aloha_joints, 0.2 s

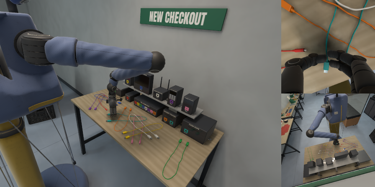R joints 86 39 -122 124 -62 -22 -66, 522 -182 28, 1 0 -100, -54 -84 0, 2, tips 0 -15 159, 15 6 160, -15 13 160. Torso joints 830. Base. Camera -145 -1050 787, 68 58 -45, 67 -74 6
[1.497, 0.673, -2.126, 2.161, -1.088, -0.383, -1.159, 0.01, 0.000, -0.015, 0.159, 0.015, 0.006, 0.160, -0.015, 0.013, 0.160, 0.830, 0.000, 0.000, 0.000]

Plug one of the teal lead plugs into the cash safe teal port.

[1.519, 0.692, -2.112, 2.178, -1.112, -0.363, -1.086, 0.00, 0.000, -0.012, 0.157, 0.015, 0.004, 0.159, -0.015, 0.011, 0.159, 0.830, 0.000, 0.000, 0.000]
